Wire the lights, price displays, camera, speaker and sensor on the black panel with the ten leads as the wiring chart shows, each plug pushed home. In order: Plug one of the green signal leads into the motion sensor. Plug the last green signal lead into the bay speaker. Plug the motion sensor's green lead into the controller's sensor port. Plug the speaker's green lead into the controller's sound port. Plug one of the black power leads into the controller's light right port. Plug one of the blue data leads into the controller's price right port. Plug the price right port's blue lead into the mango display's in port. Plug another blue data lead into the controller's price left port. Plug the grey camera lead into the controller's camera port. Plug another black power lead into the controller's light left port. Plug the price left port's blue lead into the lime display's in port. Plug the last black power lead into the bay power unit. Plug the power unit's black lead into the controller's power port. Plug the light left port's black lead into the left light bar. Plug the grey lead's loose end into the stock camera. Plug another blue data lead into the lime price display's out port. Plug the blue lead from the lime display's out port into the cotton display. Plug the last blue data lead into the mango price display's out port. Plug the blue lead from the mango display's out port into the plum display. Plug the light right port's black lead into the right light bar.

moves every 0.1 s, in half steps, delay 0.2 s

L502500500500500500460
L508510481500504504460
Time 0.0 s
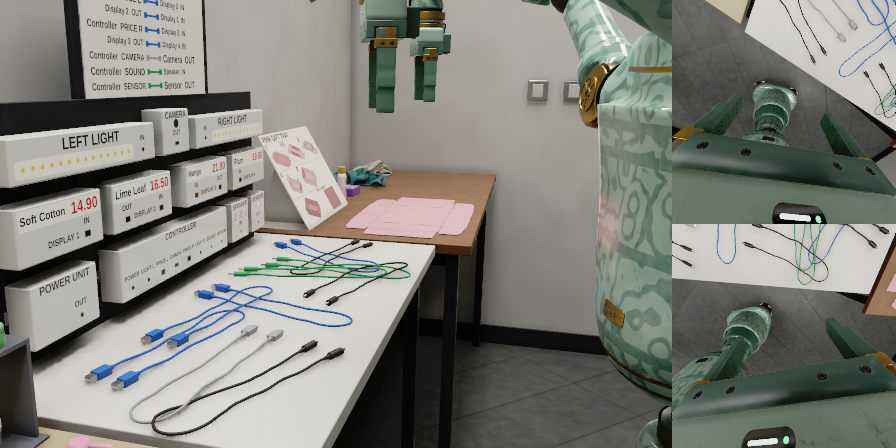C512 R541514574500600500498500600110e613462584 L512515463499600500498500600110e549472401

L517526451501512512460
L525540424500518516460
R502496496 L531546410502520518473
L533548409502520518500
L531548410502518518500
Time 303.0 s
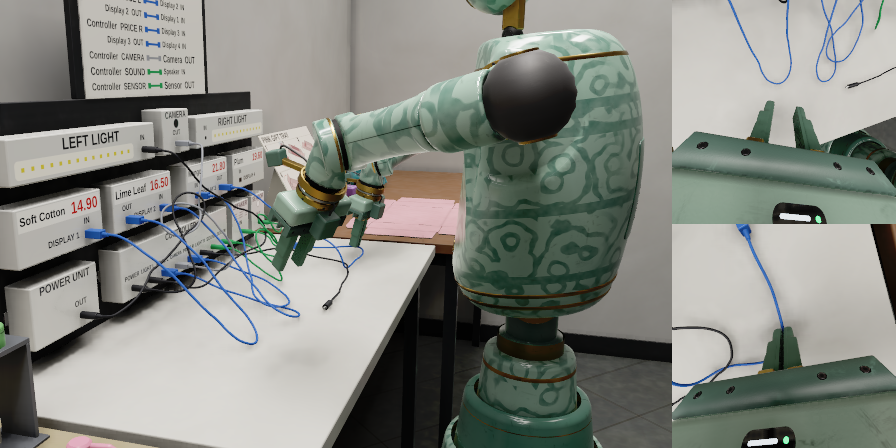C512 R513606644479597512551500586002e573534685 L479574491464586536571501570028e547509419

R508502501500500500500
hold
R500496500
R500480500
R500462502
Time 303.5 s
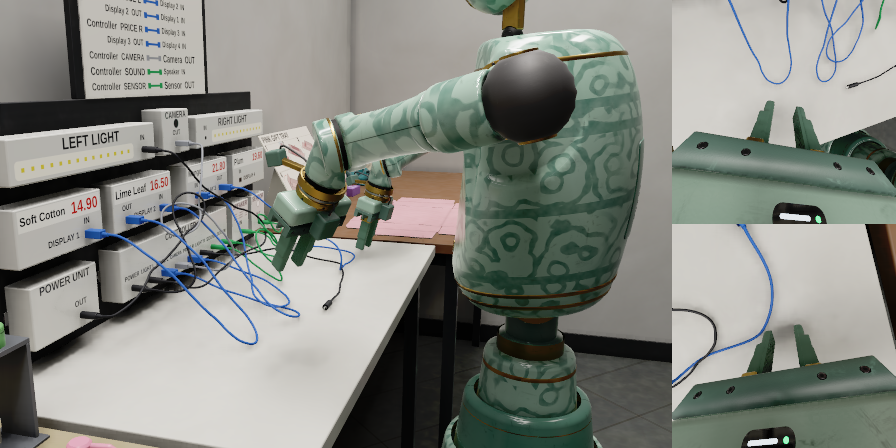C512 R517607645479597512550500587028e577533686 L479574491464586536571501570028e547509419

R502448500
R502448500
R500466502
R500488500
hold
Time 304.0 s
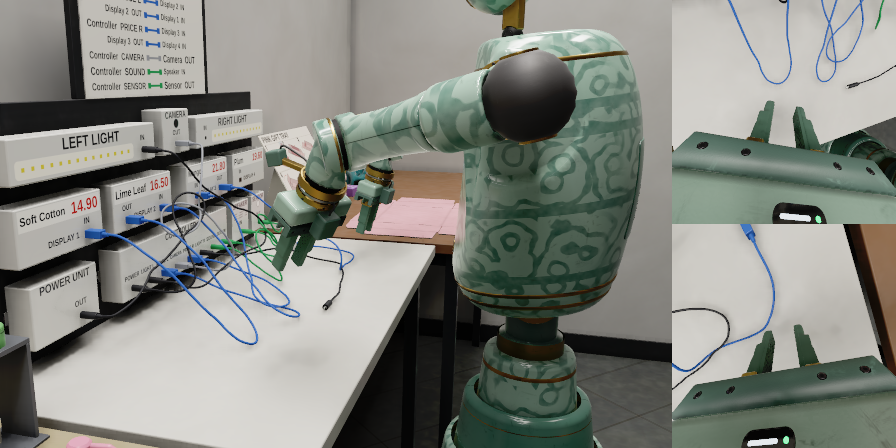C512 R517596645478597512550500587028e578529687 L479574491464586536571501570028e547509419

hold
hold
hold
R475474512504498504500
R446452523507494511500
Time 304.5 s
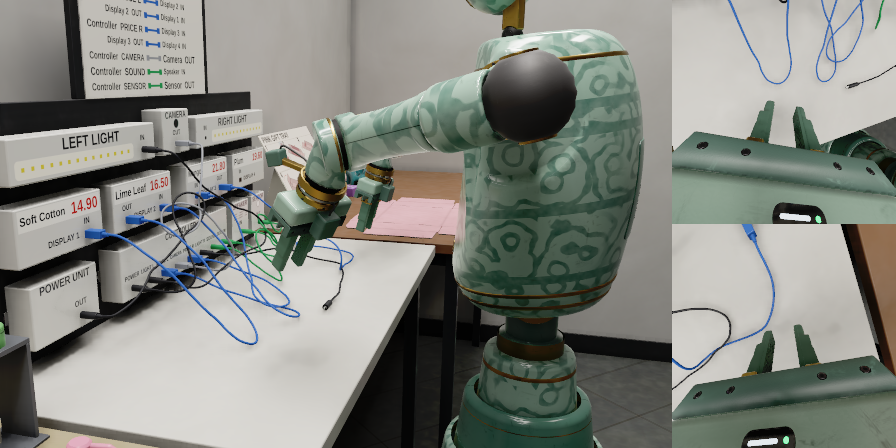C512 R517596645479597512550500587028e578528687 L479574491464586536571501570028e547509419

R417456532508492517500
R402478537510492519500e465496491
R394502540510490519500
R398522537508490519500
R415544532506492517500
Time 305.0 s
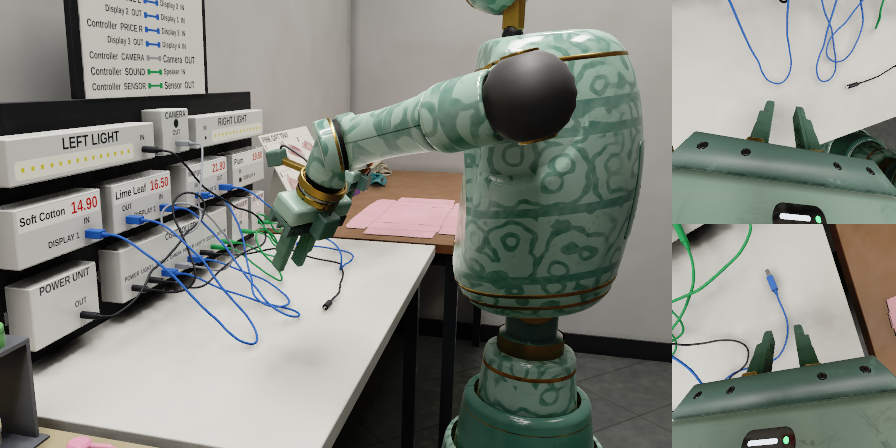C512 R498588652467593517545500589028e573527686 L479574491464586536571501570028e547509419

R433556526507494515500
R454558516
R473552507502498504500
R490532503
hold
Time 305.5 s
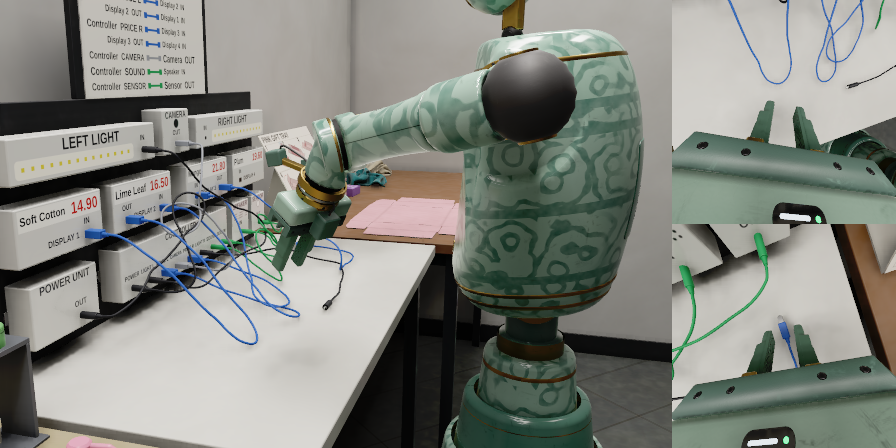C512 R480601660457588520540499592028e565534682 L479574491464586536571501570028e547509419

hold
hold
hold
R502504498500494502500
R502508498500488502500
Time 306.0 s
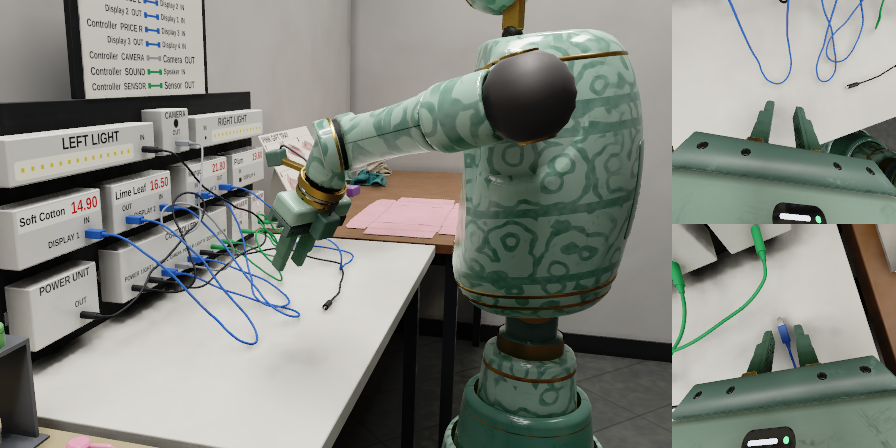C512 R479604660456588520540499592028e564536681 L479574491464586536571501570028e547509419

R502510498500486502500
R504510498500488504500
R502510498
R502510498500498500500
R500510498
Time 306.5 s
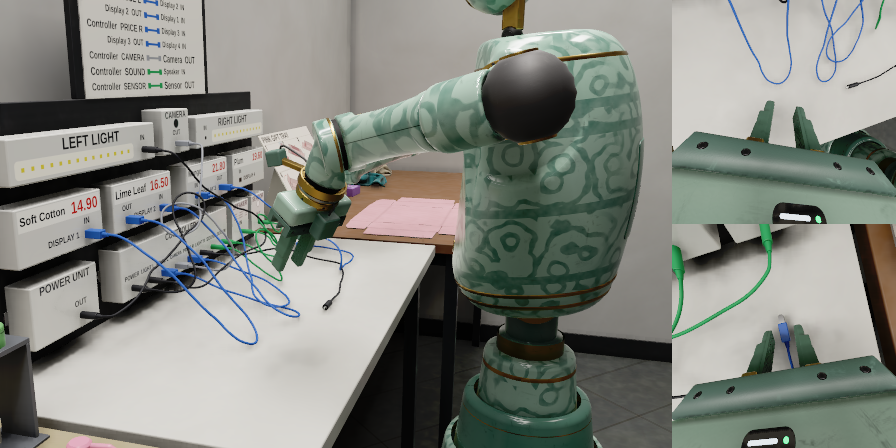C512 R479606660452586515531500595028e566537681 L479574491464586536571501570028e547509419

R500510500
R500512500
R500510500
R500508500
R500506500
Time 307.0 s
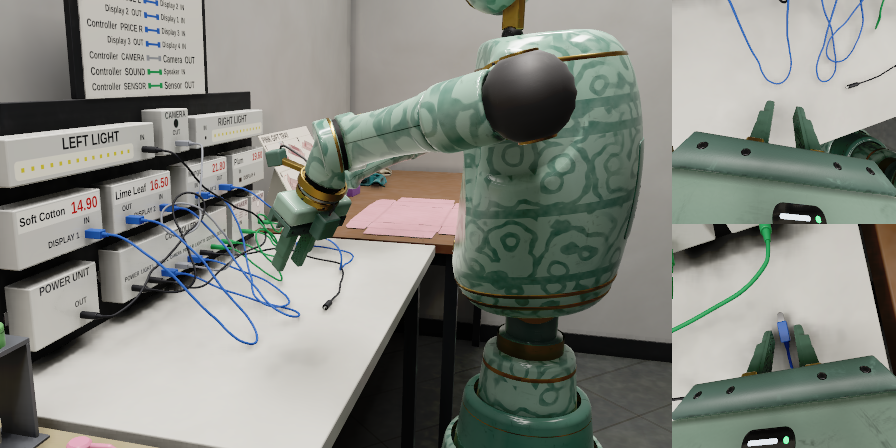C512 R479609659452587515530500595028e566538681 L479574491464586536571501570028e547509419

R502506500
R502506498
R502508500
R500500500
hold
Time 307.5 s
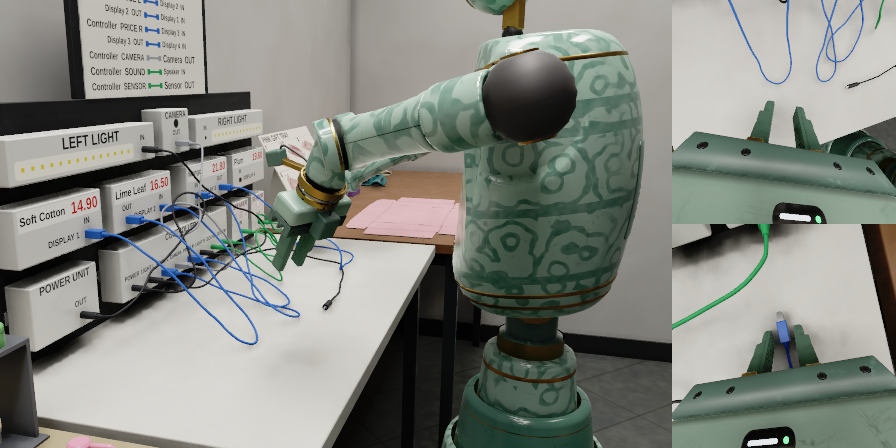C512 R479611660452586515530500595028e566539680 L479574491464586536571501570028e547509419

hold
hold
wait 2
R502500500500500500472
hold
hold
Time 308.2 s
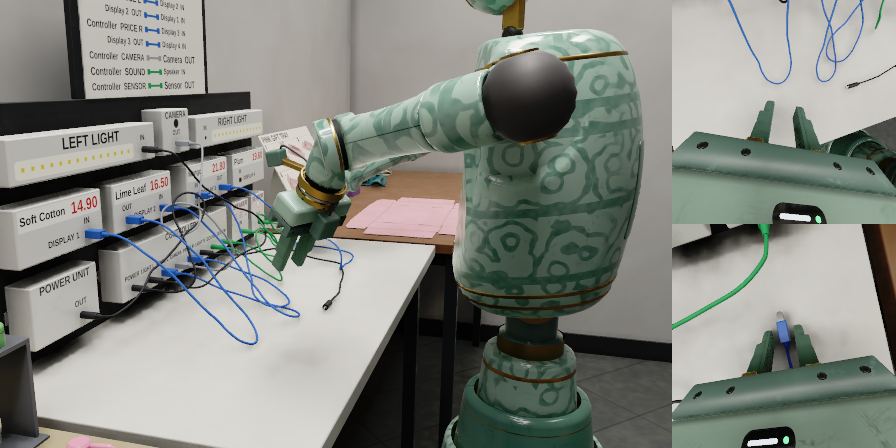C512 R479611660452587515530500595028e566539680 L479574491464586536571501570028e547509419

hold
R500498500
R500484500
R500468500
R502454500
R502448502
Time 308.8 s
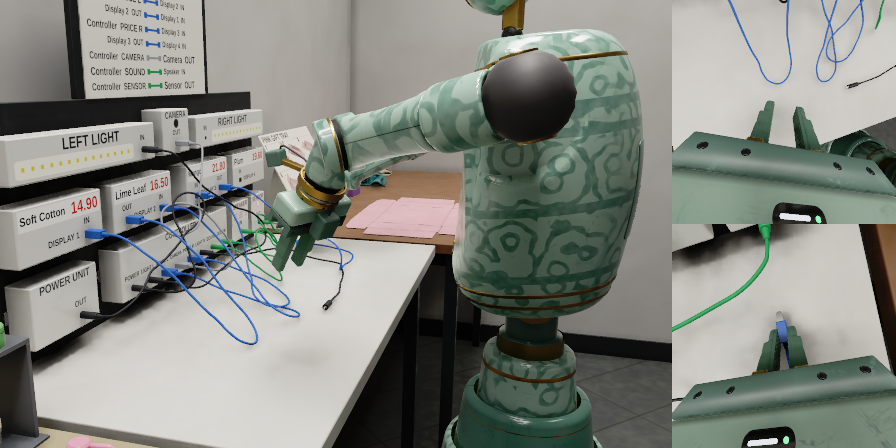C512 R479609659452587515530500595012e566538681 L479574491464586536571501570028e547509419

R500462500
hold
R500498500
hold
R502494500
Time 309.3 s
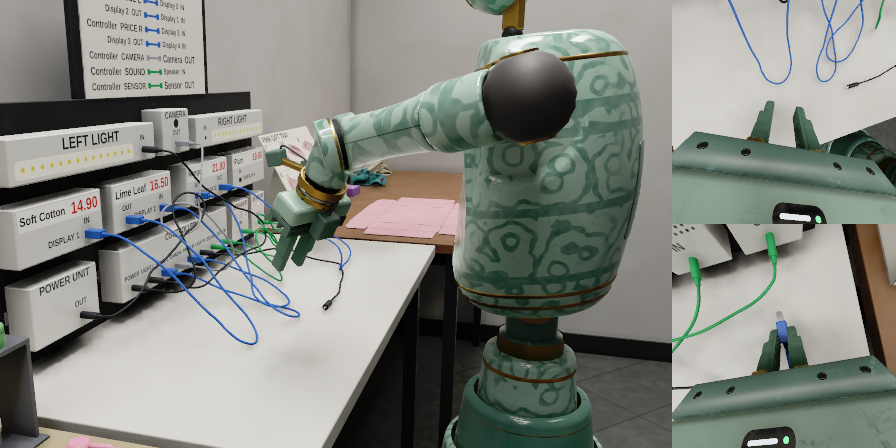C512 R479600659452587515530500595012e567535682 L479574491464586536571501570028e547509419

R502466496490500503500
R501434492479500506500
R499420486469498509500
R496418480465498511500
R494426477463500511500
R490434475463500509500
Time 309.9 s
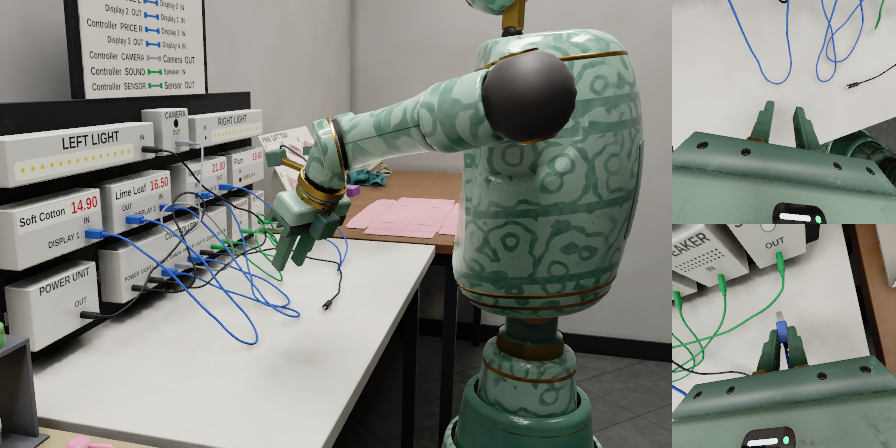C512 R479589658448586503530514594012e572530685 L479574491464586536571501570028e547509419

R490442475463498509500
R488450475463498511500
R488456477463498511500
R486462477463500511500
R484466476463500511500
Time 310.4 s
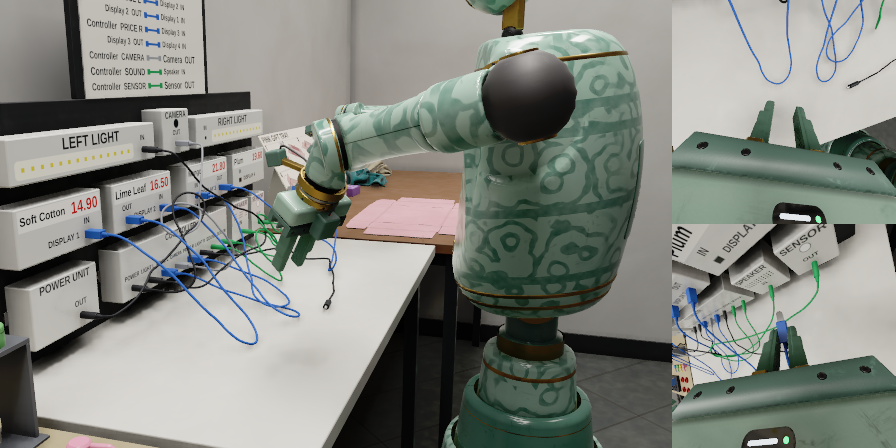C512 R476572651440576476527548584012e577526687 L479574491464586536571501570028e547509419

R482470478463500511500
R482474480463498511500
R480478482463498511500
R477482484463500511500
R477486484463500511500
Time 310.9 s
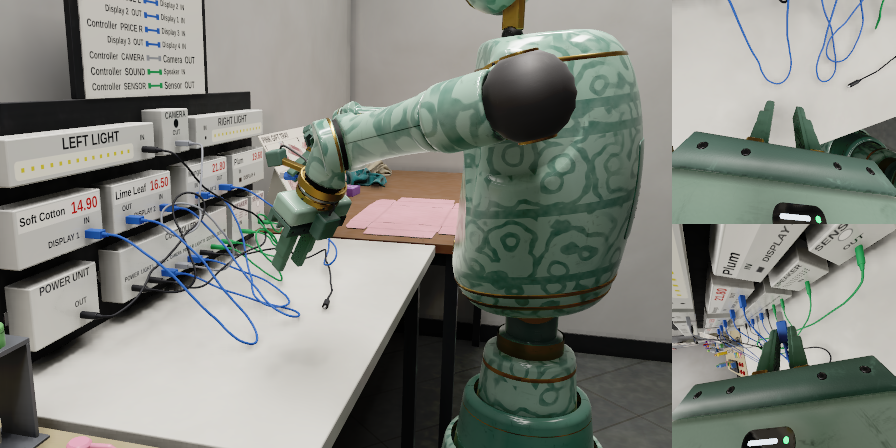C512 R471563646433558453520575563012e578529687 L479574491464586536571501570028e547509419

R475490486463500511500
R473492487463502511500
R469496489463502511500
R465500491463500513500
R465506493465500511500e471576451
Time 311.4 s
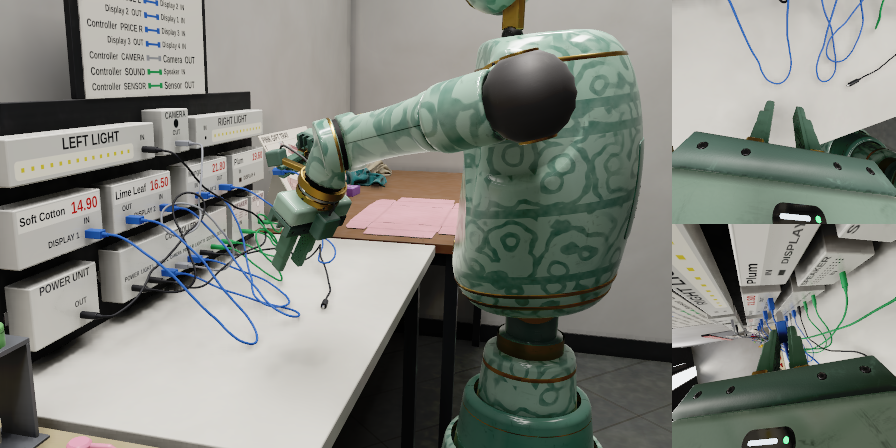C512 R465560642429532438512593534012e575539683 L479574491464586536571501570028e547509419

R465510493467502509500e469574445
R469512493473502507500e469560447
R473512493479500506500e471548449
R482508496488500503500
hold
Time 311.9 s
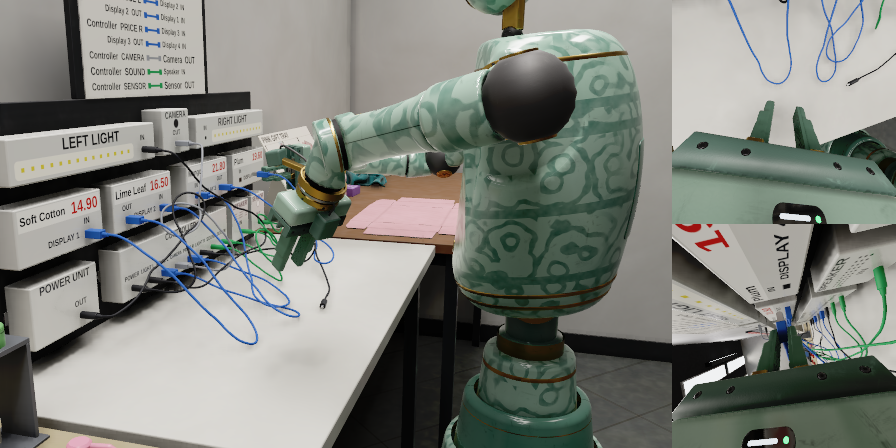C512 R456562640427505432503600504012e567556671 L479574491464586536571501570028e547509419

hold
hold
hold
hold
R500500500
R498502504
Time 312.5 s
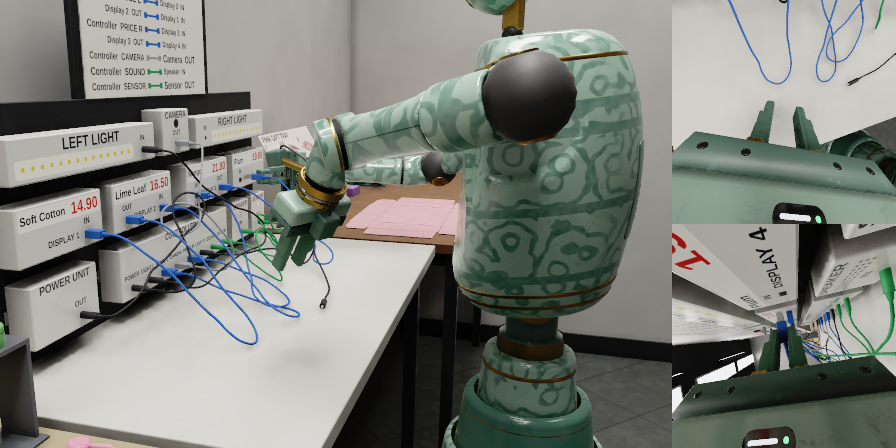C512 R453563640426500432502600499012e565560667 L479574491464586536571501570028e547509419

R495504506
R493506507e491510487
R493506507e490512483
R493506505e491508485
R491504505500502500500e491504489
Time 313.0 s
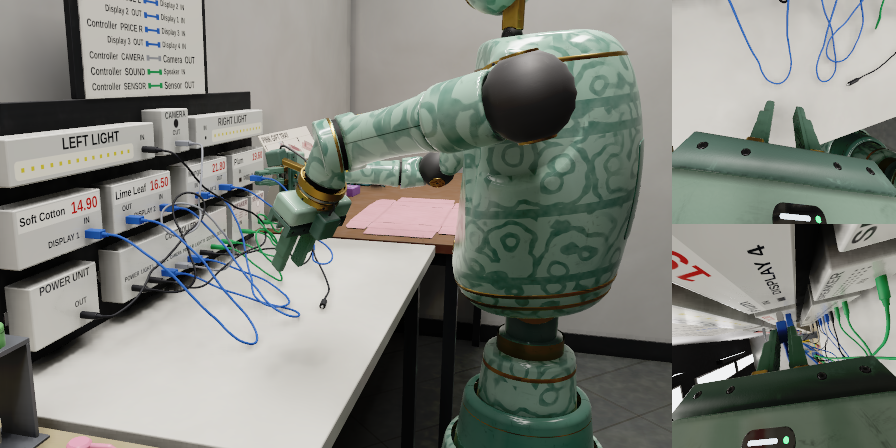C512 R452565641427500432501600499012e563561665 L479574491464586536571501570028e547509419

R491504505e489504489
R491502505e489504489
R492500503e487502489
R490500503e485502489
R490498503e485500489
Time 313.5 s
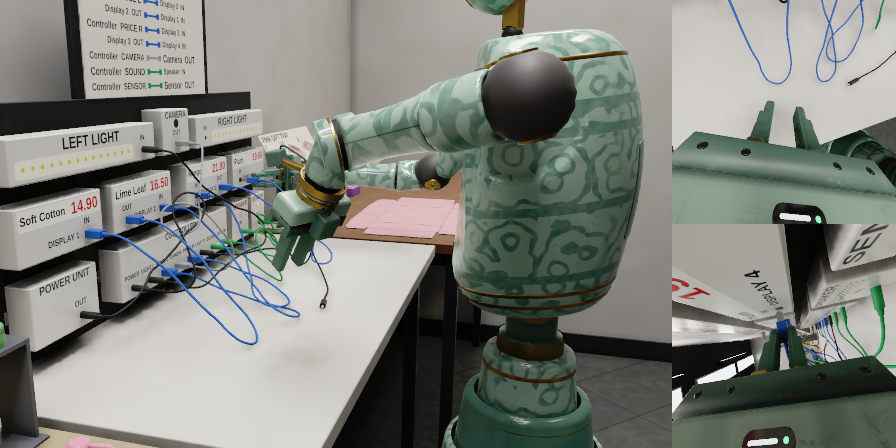C512 R450566642426500433501600498012e560562662 L479574491464586536571501570028e547509419

R490500503e485500491
R487498505e485498493
R487498505
R485498505
R487498505
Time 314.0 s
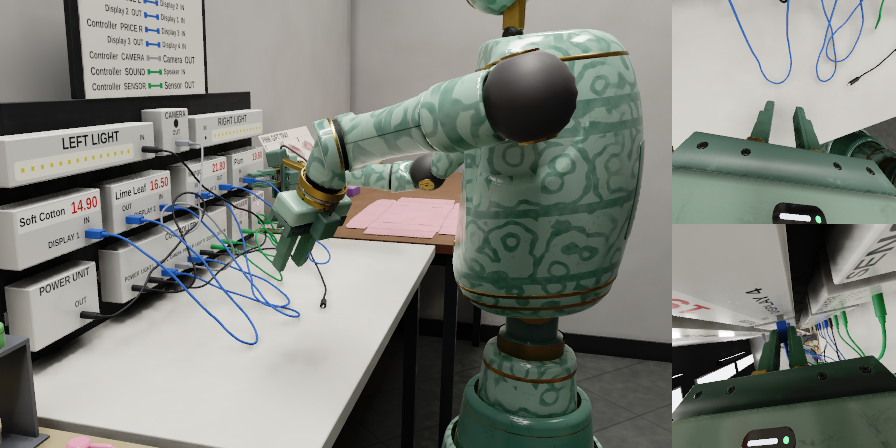C512 R448566643427500432501600499012e557562660 L479574491464586536571501570028e547509419

R483498506
R481498508
R479498508
R479498508
R475498510500504500500
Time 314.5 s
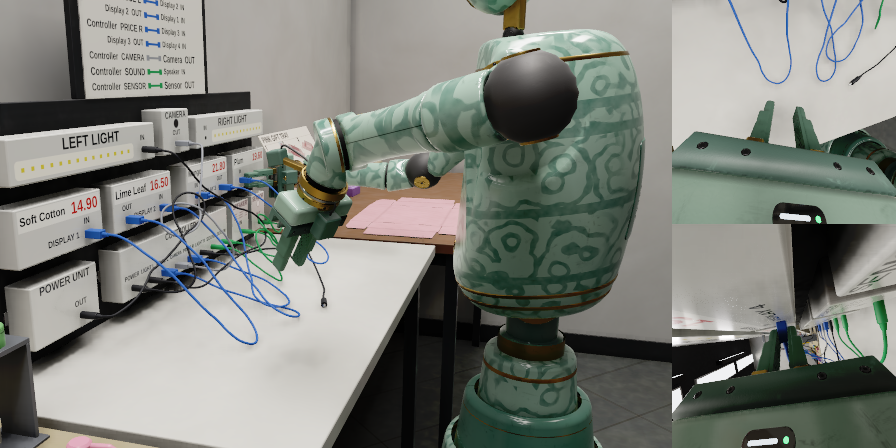C512 R446566643427500431501600499012e554561659 L479574491464586536571501570028e547509419

R496504502500500500500
R496500502500504500500
R494500501
hold
hold
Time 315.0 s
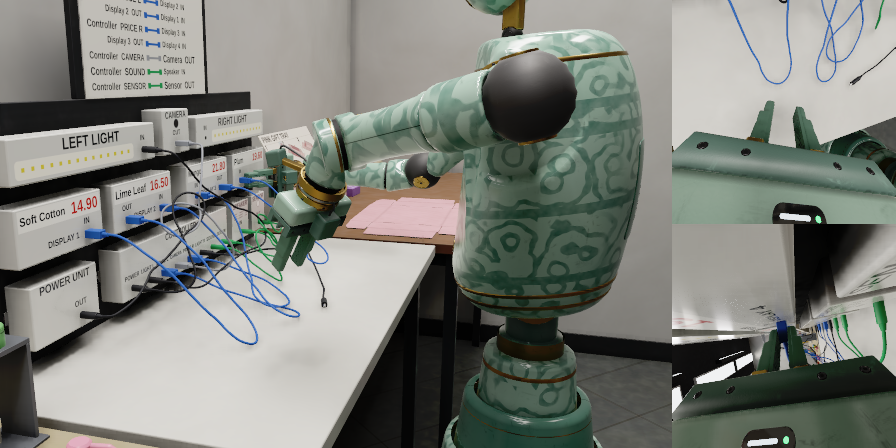C512 R446566643428500431501600499012e553561658 L479574491464586536571501570028e547509419

hold
R498502502500500500500
hold
hold
hold
R500500500
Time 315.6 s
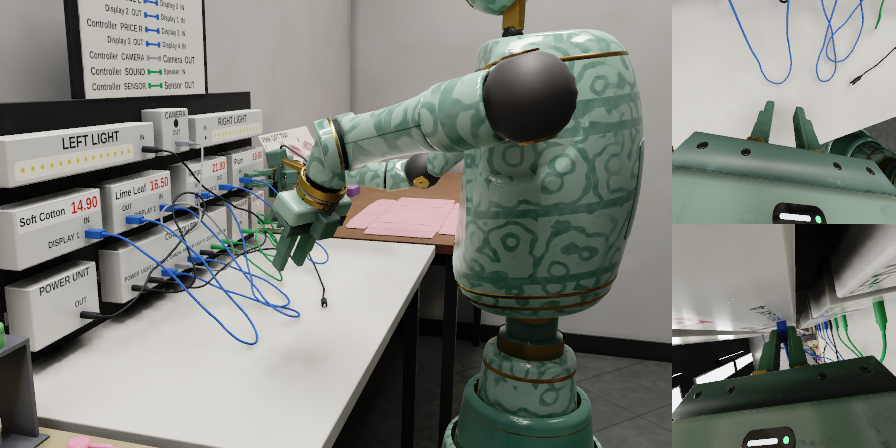C512 R446566643428500431501600499012e553561659 L479574491464586536571501570028e547509419

hold
hold
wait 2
R500500500500500500516
hold
hold
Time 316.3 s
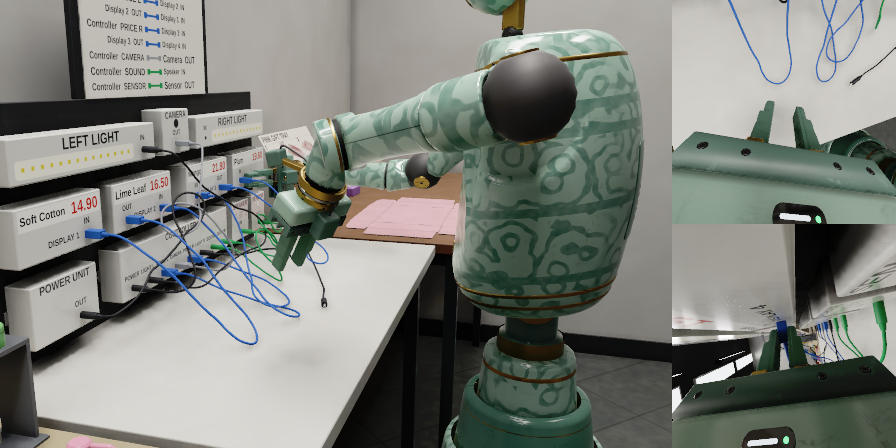C512 R446566643428500431501600499012e554561659 L479574491464586536571501570028e547509419

hold
R512498505500502500500
R537498516498504500500
R558498520504498498500
R567496510516486498500
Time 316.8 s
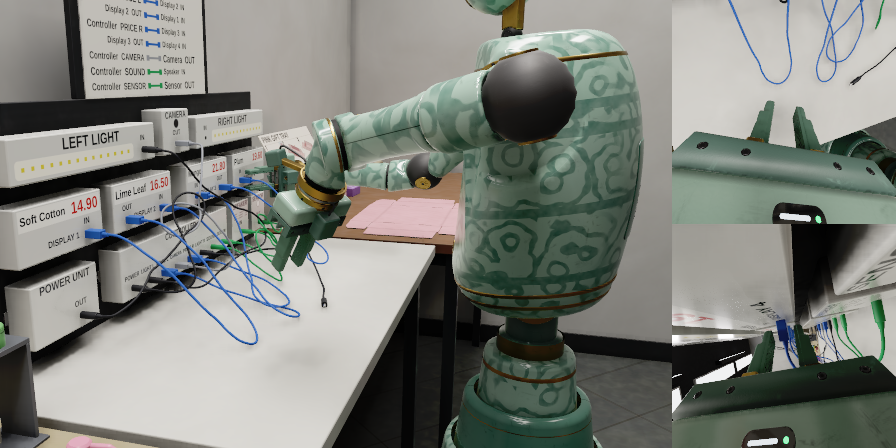C512 R447566644427501432501600499028e555561659 L479574491464586536571501570028e547509419

R565492496524478496500
R566492484528474497500
R563492474530474499500
R559492467532476501500
R554494459534474503500
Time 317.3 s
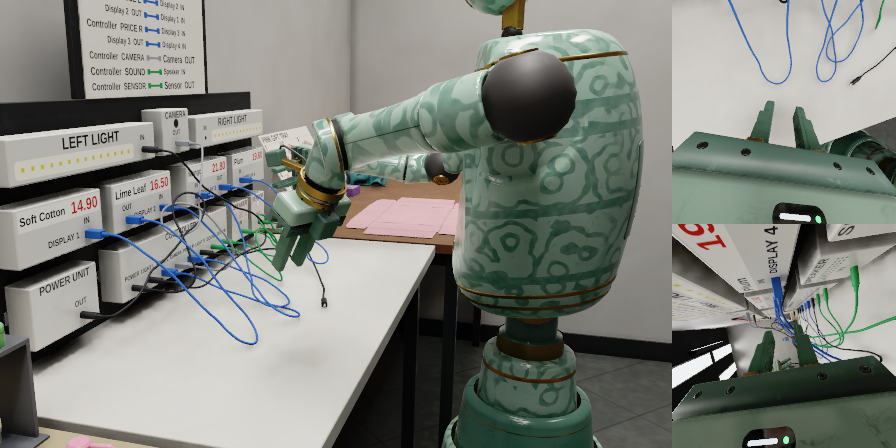C512 R464564644438515423503598517028e567560669 L479574491464586536571501570028e547509419

R551498453532474505500
R543500450529474507500
R539504447529472509500
R533506445527472511500
R532508443527472511500
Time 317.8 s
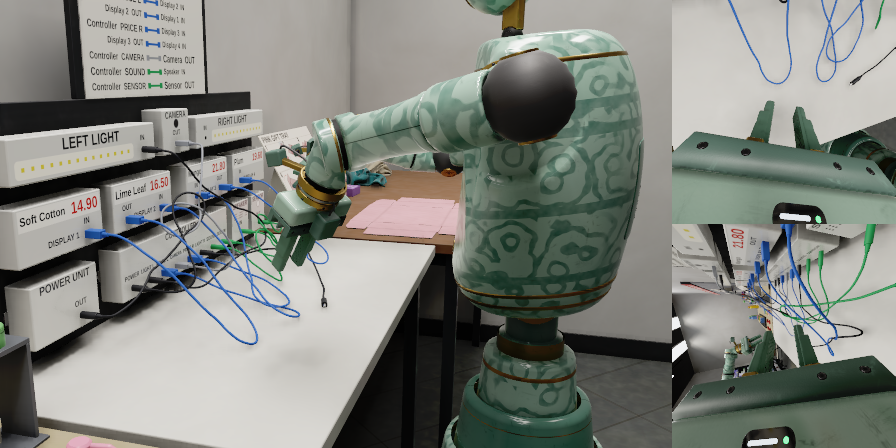C512 R477564632455536419492589544028e572555674 L479574491464586536571501570028e547509419

R528510442525470510500
R524512442523470512500
R520516442523470512500
R518516439523470512500
R518518437521470514500
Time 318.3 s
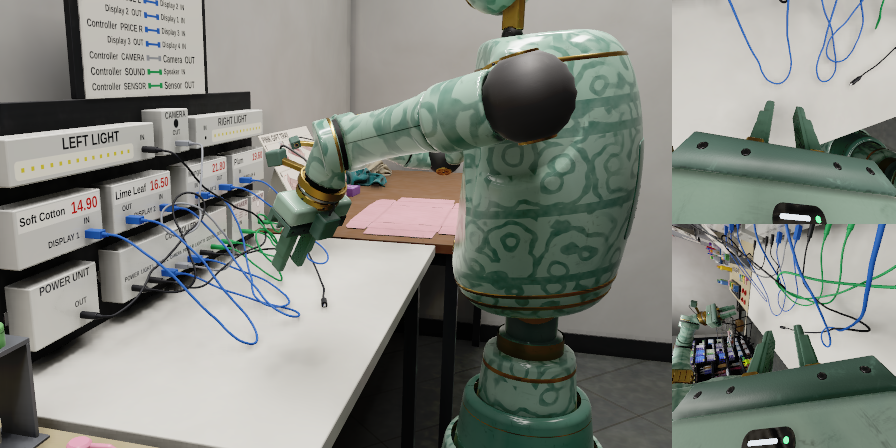C512 R484567616472552419470575558028e569554674 L479574491464586536571501570028e547509419

R516522437521470514500
R514524437519468514500
R510524439519468514500
R510526439519468514500
R508528436519468516500
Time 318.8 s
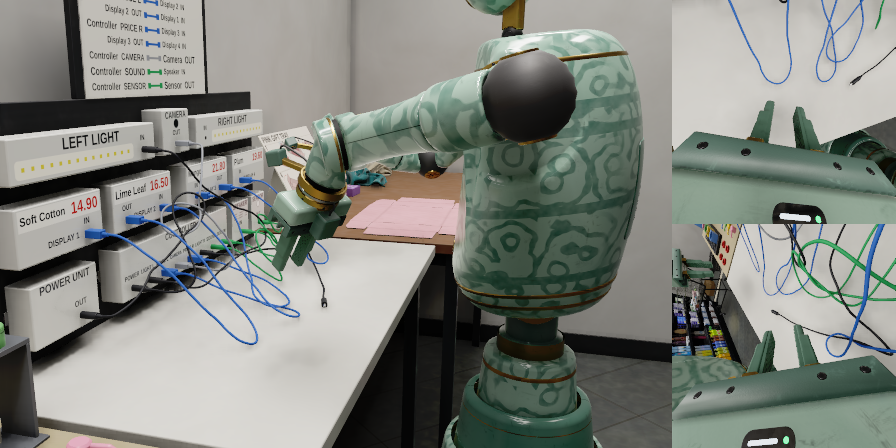C512 R488573599488564424444559559028e559555668 L479574491464586536571501570028e547509419

R508530436517470516500
R506532434516468518500
R506532436516468518500
R504534434514468517500
R504536434514470517500
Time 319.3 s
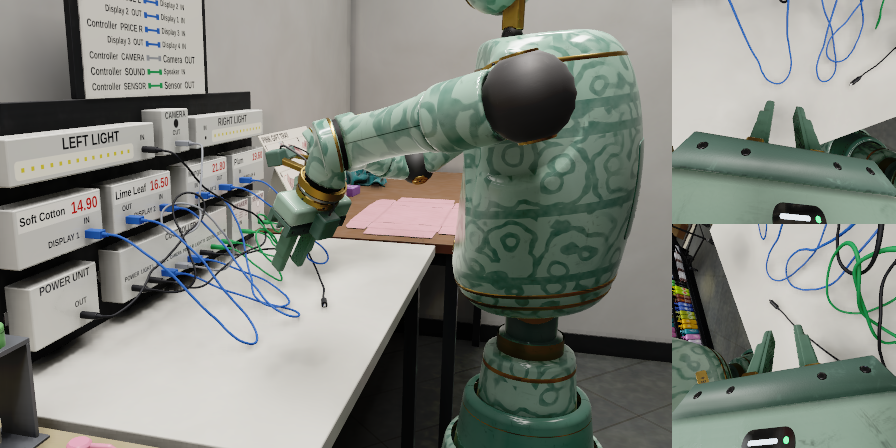C512 R489581582499575433421540546028e549557658 L479574491464586536571501570028e547509419

R504540434514468519500
R504542434512468521500e480522438
R504544436510470521500e486524436
R504544436510470521500e490520439
R504542440508472521500
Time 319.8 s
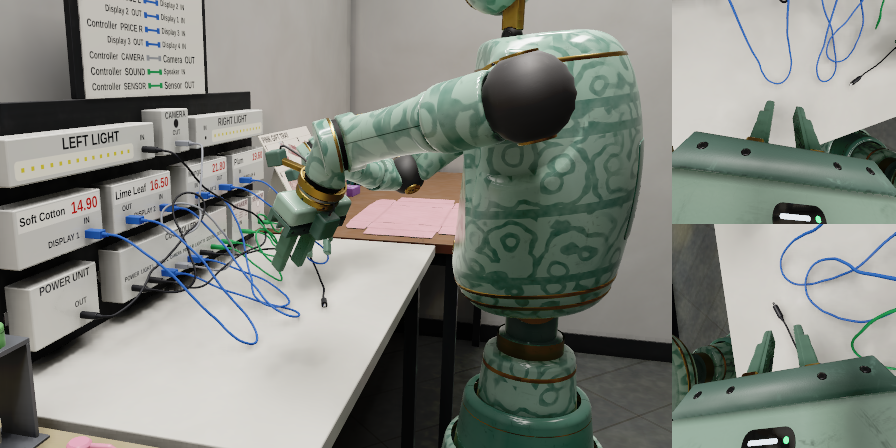C512 R490594563504583444404519521028e540562639 L479574491464586536571501570028e547509419

R503538450506476519500
R504534462504480516500
R504522476501488512500
R503510490
hold
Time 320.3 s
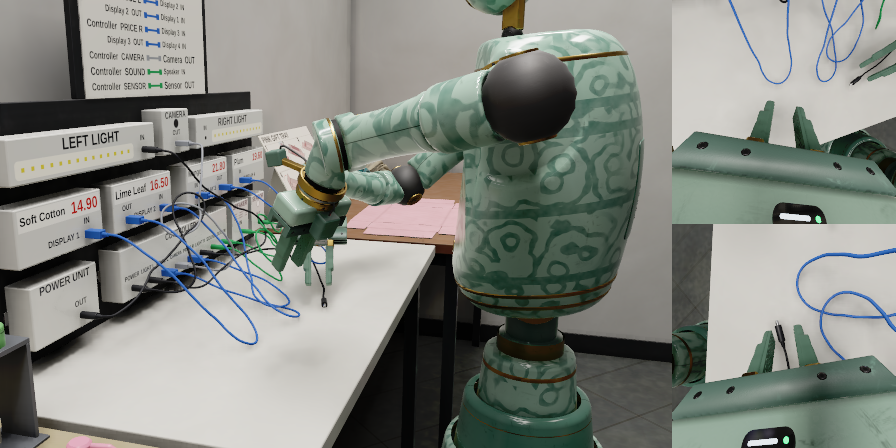C512 R491604551503586450400504501028e540566628 L479574491464586536571501570028e547509419

R500498500500500500500
hold
R502500500
R506504503500498502500
R508506505500496502500
R510506505500496502500
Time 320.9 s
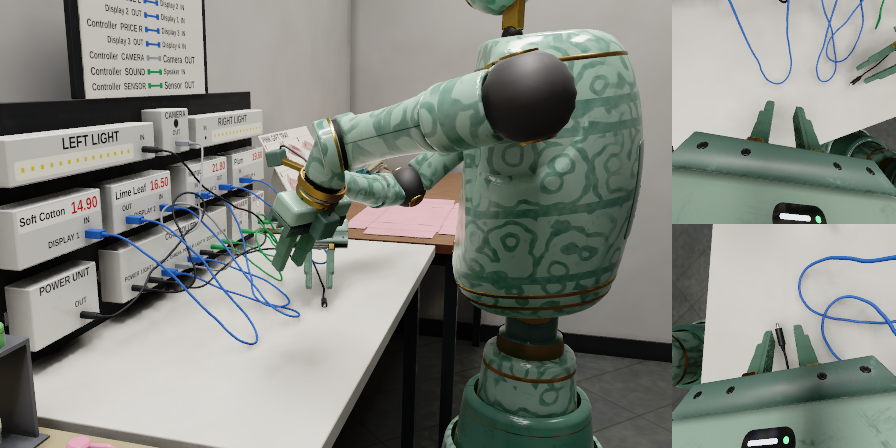C512 R491604550502586450400503501028e540567628 L479574491464586536571501570028e547509419

R510506503500496502500
R510506503502496504500
R506506505
R504508502
R502510502
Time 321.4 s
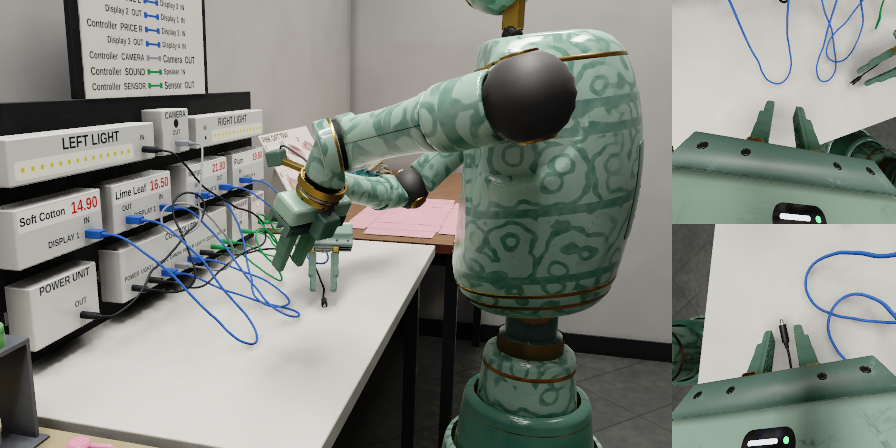C512 R494606551502586450400501497028e542568630 L479574491464586536571501570028e547509419

R500512500
R500512500
R500510500
R500510500
R500508500
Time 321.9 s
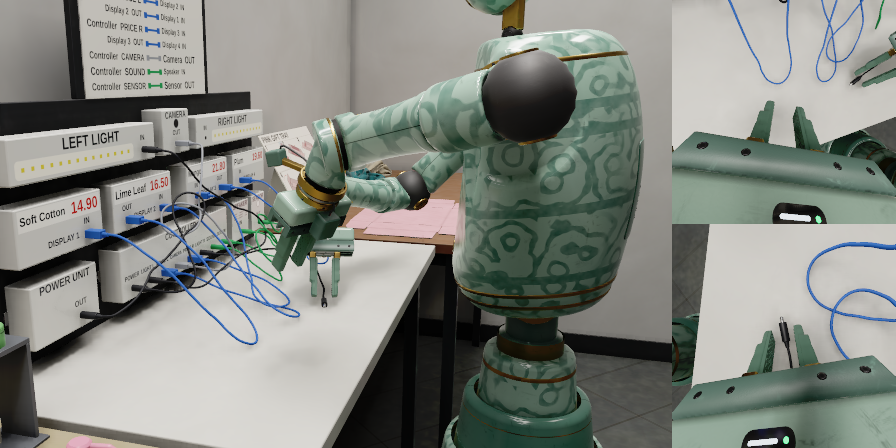C512 R494609552502587450400500497028e543569629 L479574491464586536571501570028e547509419

R500506500
R500506500
R502506500
R502506500
R502506500
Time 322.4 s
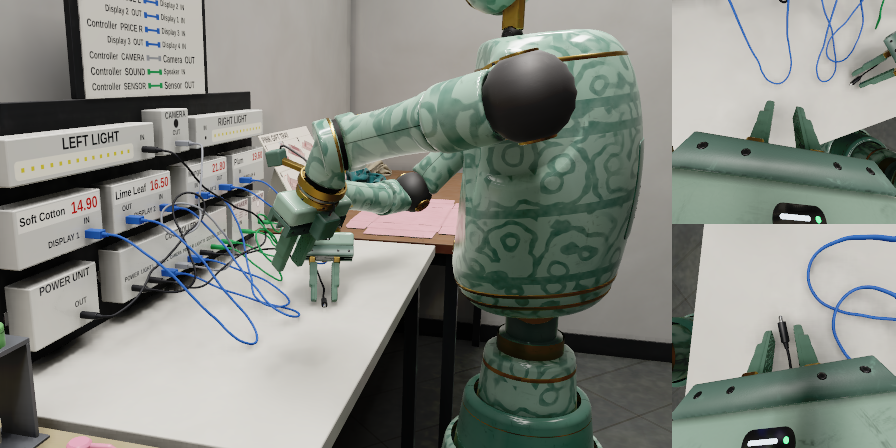C512 R494611552502587450400500497028e543569629 L479574491464586536571501570028e547509419

R500500500
hold
hold
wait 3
R502500500500500500472
hold
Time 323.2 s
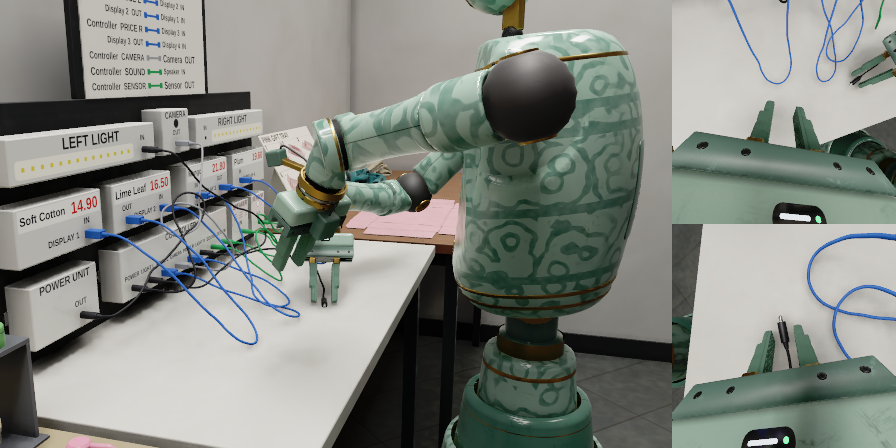C512 R494611552502587450400500497028e543569629 L479574491464586536571501570028e547509419

hold
R500498500
R500492500
R500478500
R502464500
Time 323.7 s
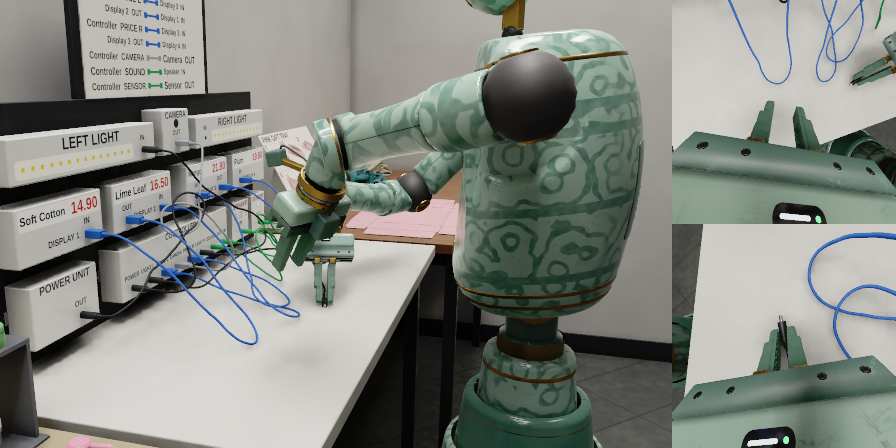C512 R494611552502587450400500497010e543569629 L479574491464586536571501570028e547509419

R502450500
R502452500
R502472500
hold
hold
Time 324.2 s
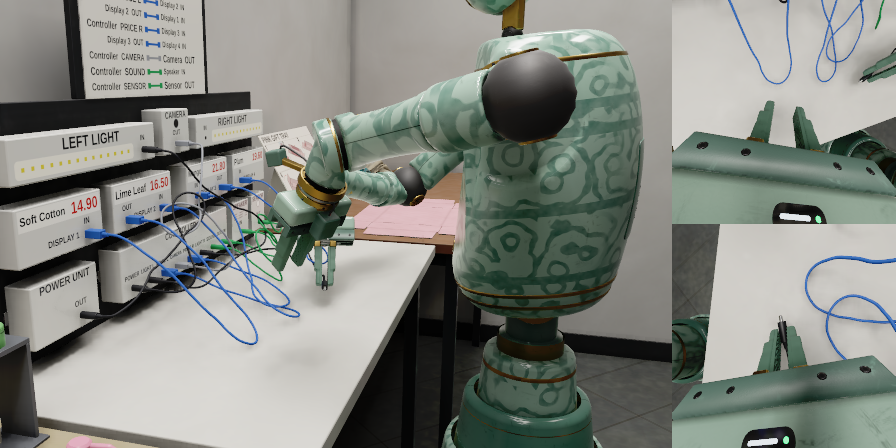C512 R494602552501587450400500497010e540566631 L479574491464586536571501570028e547509419

R496460504500506500500
R491422509500514500500
R489400515500520500500
R486394517498526500500
R480390522498532500500
